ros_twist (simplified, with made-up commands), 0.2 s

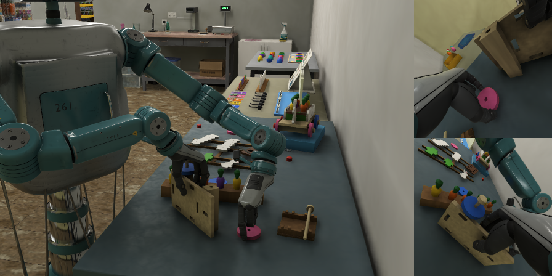R 427 117 947, 3 0 -100, 22 98 1, 19, tips 15 29 125, 24 63 125, 7 63 125. L 576 170 868, 0 1 -100, -34 94 1, 34, tips 15 -13 125, 15 -82 125, 7 -43 64. Base. Camera 1097 -558 1403, -64 70 -32, 74 67 0

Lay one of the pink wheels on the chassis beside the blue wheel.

right_twist: {linear: {x: 0.000, y: 0.000, z: 0.000}, angular: {x: 0.00, y: 0.00, z: 0.00}}
right_gripper: {position: 0.019}
right_thumb: {thumb_x: 0.000, thumb_y: 0.000, thumb_z: 0.000}
right_index: {index_x: 0.000, index_y: 0.000, index_z: 0.000}
right_middle: {middle_x: 0.000, middle_y: 0.000, middle_z: 0.000}
left_twist: {linear: {x: -0.008, y: -0.003, z: 0.121}, angular: {x: 0.00, y: 0.00, z: 0.00}}
left_gripper: {position: 0.020}
left_thumb: {thumb_x: -0.001, thumb_y: 0.018, thumb_z: 0.000}
left_index: {index_x: 0.000, index_y: -0.018, index_z: 0.000}
left_middle: {middle_x: 0.000, middle_y: -0.005, middle_z: -0.007}
cmd_vel: {linear: {x: 0.000, y: 0.000}, angular: {z: 0.00}}
